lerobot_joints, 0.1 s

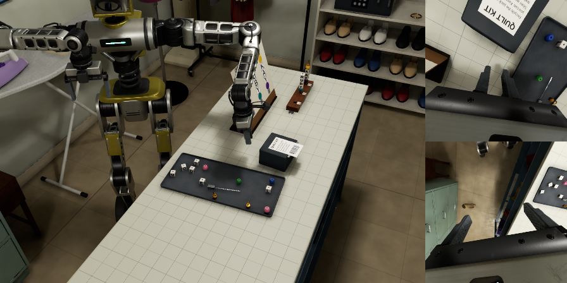R joints 118 29 -95 110 -64 90 -100, 357 -69 332, 0 0 -100, 0 100 0, 110. L joints 83 85 -102 103 -105 73 96, 368 485 99, 4 16 -99, 97 -26 0, 24. Torso joints 472. Base. Camera 1580 311 1113, -77 2 -64, 6 100 -4
{"right_j1.pos": 118.1, "right_j2.pos": 29.1, "right_j3.pos": -94.8, "right_j4.pos": 110.1, "right_j5.pos": -64.0, "right_j6.pos": 90.2, "right_j7.pos": -100.0, "right_grip.pos": 100, "left_j1.pos": 83.4, "left_j2.pos": 85.2, "left_j3.pos": -102.2, "left_j4.pos": 102.6, "left_j5.pos": -104.9, "left_j6.pos": 72.9, "left_j7.pos": 96.5, "left_grip.pos": 22, "t1.pos": 471.8, "forward.pos": 0.0, "left.pos": 0.0, "turn_left.pos": 0.0}

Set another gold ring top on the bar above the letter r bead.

{"right_j1.pos": 118.0, "right_j2.pos": 29.1, "right_j3.pos": -94.9, "right_j4.pos": 110.2, "right_j5.pos": -64.1, "right_j6.pos": 90.1, "right_j7.pos": -100.0, "right_grip.pos": 100, "left_j1.pos": 86.7, "left_j2.pos": 76.8, "left_j3.pos": -106.4, "left_j4.pos": 97.5, "left_j5.pos": -101.6, "left_j6.pos": 70.2, "left_j7.pos": 90.4, "left_grip.pos": 22, "t1.pos": 472.8, "forward.pos": 0.0, "left.pos": 0.0, "turn_left.pos": 0.0}
